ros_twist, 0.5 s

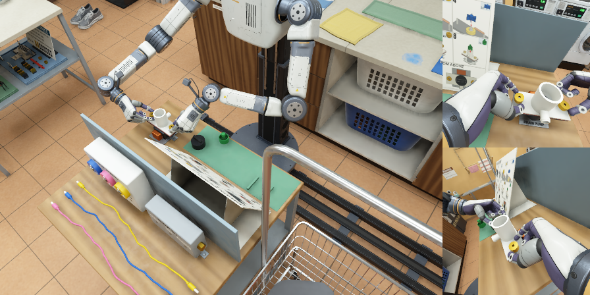R 566 -173 78, -60 55 -58, 67 74 1, 17, tips 15 24 124, 16 70 125, 6 43 74, -10 40 65, -22 40 58. L 557 -47 80, 28 -65 -71, -92 -39 0, 16, tips 14 -26 124, 15 -68 124, 7 -45 63, -10 -43 56, -22 -42 50. Base. Camera 1075 786 1146, -41 -45 -79, -65 75 -8

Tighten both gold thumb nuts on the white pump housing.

right_twist: {linear: {x: 0.001, y: 0.000, z: 0.000}, angular: {x: 0.00, y: 0.00, z: 0.00}}
right_gripper: {position: 0.017}
right_thumb: {thumb_x: 0.000, thumb_y: 0.000, thumb_z: 0.000}
right_index: {index_x: 0.000, index_y: 0.000, index_z: 0.000}
right_middle: {middle_x: 0.000, middle_y: 0.000, middle_z: 0.000}
right_ring: {ring_x: 0.000, ring_y: 0.000, ring_z: 0.002}
right_little: {little_x: 0.000, little_y: 0.000, little_z: 0.000}
left_twist: {linear: {x: -0.004, y: 0.002, z: -0.001}, angular: {x: -0.22, y: -0.21, z: 1.32}}
left_gripper: {position: 0.017}
left_thumb: {thumb_x: 0.001, thumb_y: 0.002, thumb_z: 0.001}
left_index: {index_x: 0.000, index_y: -0.003, index_z: 0.001}
left_middle: {middle_x: -0.001, middle_y: 0.004, middle_z: 0.017}
left_ring: {ring_x: 0.000, ring_y: 0.005, ring_z: 0.013}
left_little: {little_x: 0.000, little_y: 0.004, little_z: 0.011}
cmd_vel: {linear: {x: 0.000, y: 0.000}, angular: {z: 0.000}}
